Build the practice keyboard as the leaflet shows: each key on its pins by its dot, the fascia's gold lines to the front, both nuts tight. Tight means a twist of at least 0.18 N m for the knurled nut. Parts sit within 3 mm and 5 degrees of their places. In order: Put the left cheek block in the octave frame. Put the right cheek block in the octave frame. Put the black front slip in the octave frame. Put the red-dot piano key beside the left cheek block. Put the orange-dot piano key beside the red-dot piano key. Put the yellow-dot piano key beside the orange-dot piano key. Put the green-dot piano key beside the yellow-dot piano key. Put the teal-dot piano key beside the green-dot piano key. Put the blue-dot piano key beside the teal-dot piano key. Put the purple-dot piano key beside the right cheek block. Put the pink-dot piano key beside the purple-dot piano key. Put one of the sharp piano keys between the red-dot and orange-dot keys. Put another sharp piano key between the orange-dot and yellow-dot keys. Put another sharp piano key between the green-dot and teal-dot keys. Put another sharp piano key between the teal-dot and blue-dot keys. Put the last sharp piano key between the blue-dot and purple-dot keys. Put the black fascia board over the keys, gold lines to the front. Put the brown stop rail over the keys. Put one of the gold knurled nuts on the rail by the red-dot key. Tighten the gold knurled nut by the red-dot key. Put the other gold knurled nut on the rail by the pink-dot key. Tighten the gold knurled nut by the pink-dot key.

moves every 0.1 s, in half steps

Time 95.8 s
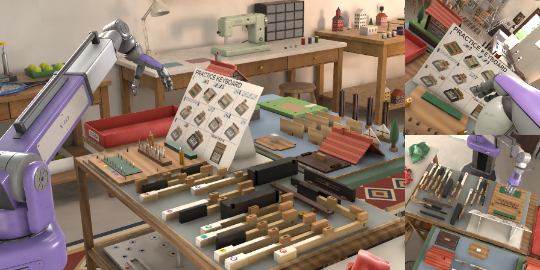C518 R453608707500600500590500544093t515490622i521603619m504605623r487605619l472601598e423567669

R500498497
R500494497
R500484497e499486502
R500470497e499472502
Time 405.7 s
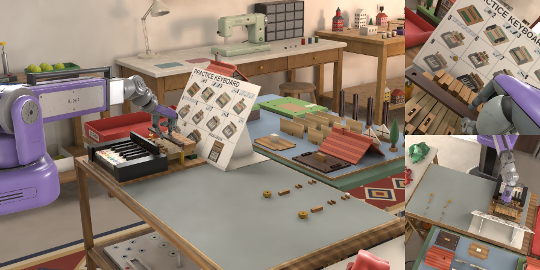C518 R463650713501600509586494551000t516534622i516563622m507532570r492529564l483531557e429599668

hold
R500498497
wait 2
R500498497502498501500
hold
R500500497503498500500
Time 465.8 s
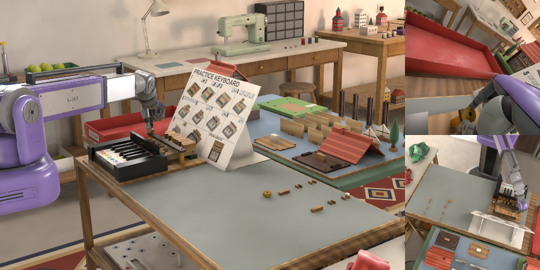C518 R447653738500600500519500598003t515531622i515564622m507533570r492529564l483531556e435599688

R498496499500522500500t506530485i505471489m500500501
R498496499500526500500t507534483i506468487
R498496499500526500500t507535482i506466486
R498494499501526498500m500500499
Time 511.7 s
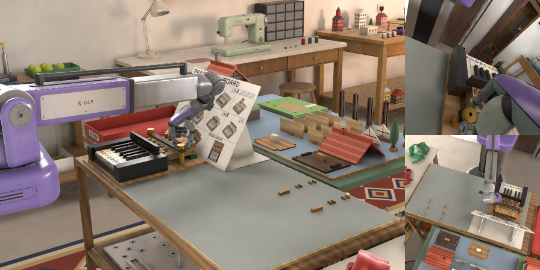C518 R476652691500600500400500496008t515528622i515567623m506536587r491531578l482533570e486600678

Rt500506498i500495499r500500499
Rt502513495i502485497m500499496r500499496l501499497
Rt502518493i503479495m500498496
R500496497500506500500t501511496i502488497m500498496r500499496l502499496
R500496497500526500500t501508497i501491498m500498496r500499496l502500496
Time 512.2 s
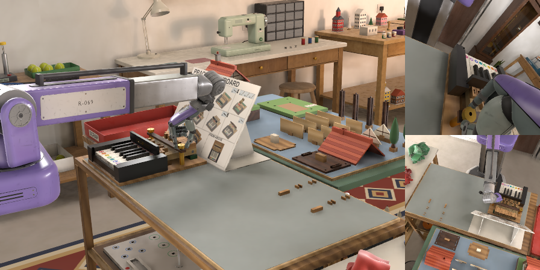C518 R476652691500600500400500497005t515530622i516565623m506535583r491530575l482532567e486600678

R500498497500550500500m500498496r500499496l502500496
R500498497500578500500t502510497i501489498m500499496r500499496l501499496
R500496497500602500500m500499496r500499496l501499496
R500496497501612498500t502512496i502487497m500499496r500499496l500499496
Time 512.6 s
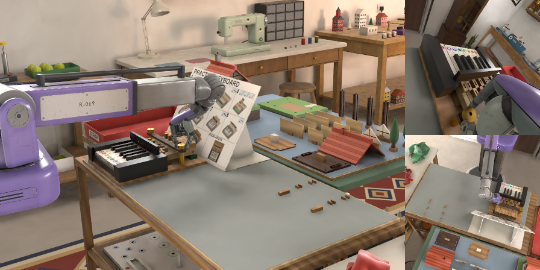C518 R476653691500600499413500549005t515529621i515566623m507533578r491529571l484531561e484600664

R500498497501612498500t502515495i502485496m500499496r500499496
R500498497503612500500t503517495i503483496m500499496r500499496l500500498
R500496497503612500500t504519493i503481495m500499496r500500496l500501498
R498496496501612498500t504521492i503480494m500500496r500500496
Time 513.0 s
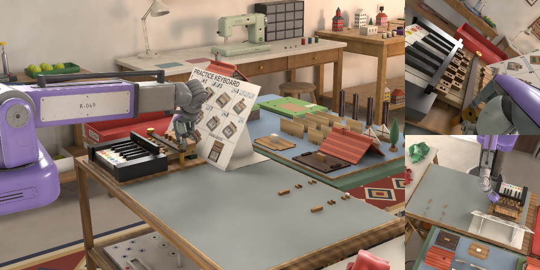C518 R477653691499600499477500597003t514530622i517565623m507532573r492528567l483531558e468599649

R498498496500612497500i502479494
R498498496500608497500t505522492m500501498r500500497
R500496497501604496500
R498496499501602496500
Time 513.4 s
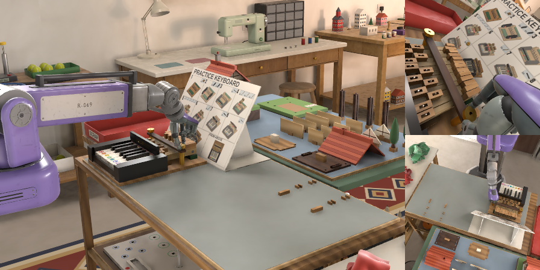C518 R476653691498600499554501584003t514531621i515565623m507532570r492528565l483531556e449599647

R498496499500602497500
R500498500500606497500
R500498500500610497500
R500496500498612499500
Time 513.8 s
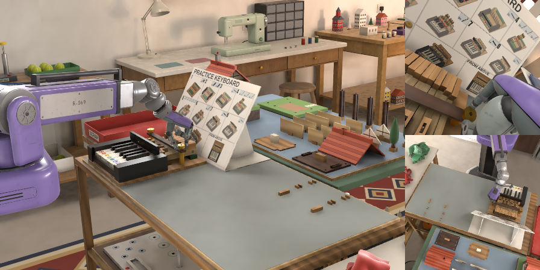C518 R476653691499600501597501522003t514531621i515565623m507533570r492528565l483531556e437599660

R501496498498612499500
R501496498497614497500
R501498498496612499500
R500498500497612500500
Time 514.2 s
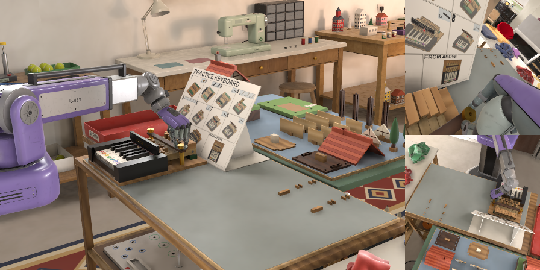C518 R476653691500600502583501444003t514530622i515564622m507533570r492528565l483531556e439599681

R500496500499612502500
R501496498497596503500
R501496498496572502500
R501496498497544500500
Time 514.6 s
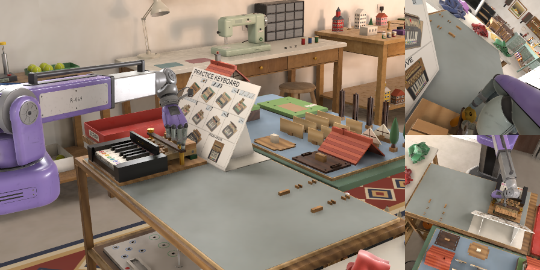C518 R476653691500600501528501404003t514531622i515564623m507533570r492528565l483531556e452600695

R501496498499518502500
Rt506521492
Rt506517494i502483496m500500499
Rt505510497i501490498
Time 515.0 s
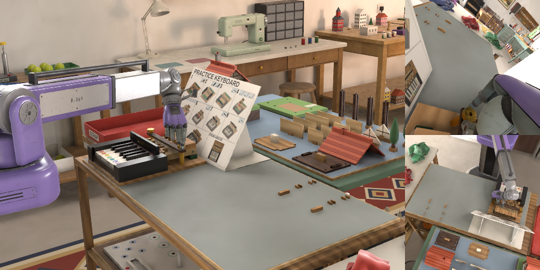C518 R476653691500600500520500402003t514531622i515565623m507533570r492528565l483531556e454600696

Rt502504499i500496499r500500499
Rt499500500i500501500m500500501r500500499
Rr499500500
Rt499500499r499500500
Rt500500499i500501500r500500499
Rt500499499i500502500r500500499
Rt501494500i500505500m500500502r500500502l500500502
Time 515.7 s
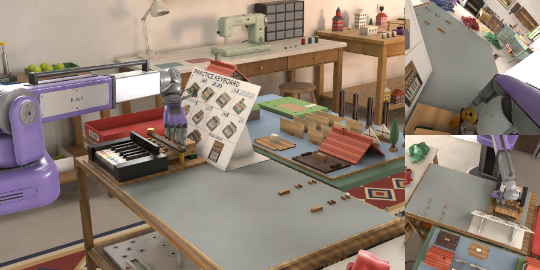C518 R476652691500600500520500402007t513528621i515567623m507533571r492528565l483531556e454599696

Ri500505500m500500506r500500505l500500504
Rt501496501i500503500m500500508r500502508l500500507
Rm500502510r500502507l500501510
Rt501500500m500502506r500502507l499501507
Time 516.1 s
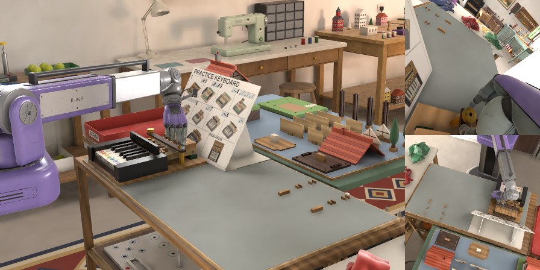C518 R476652691500600500520500402014t514523622i515571623m507533579r492530573l483531563e454599696

Rt501501500m500503505r500501503
R500496497500468500500m500501503r500501503l500501502
R500492497501422498500m499501503l500500504
R497492497501396498500m499501503
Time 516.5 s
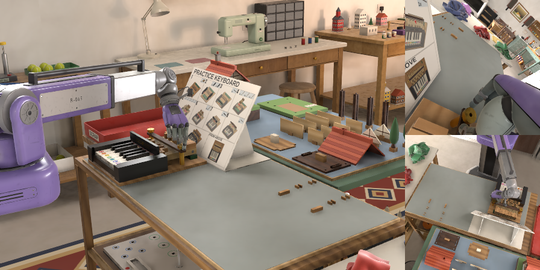C518 R477652691499600500545500411014t515524622i515571623m507535584r492531577l482532568e448599692

R500494497501388498500
R500498497501386498500m500501502
R500498497501386498500
R500496497501388498500
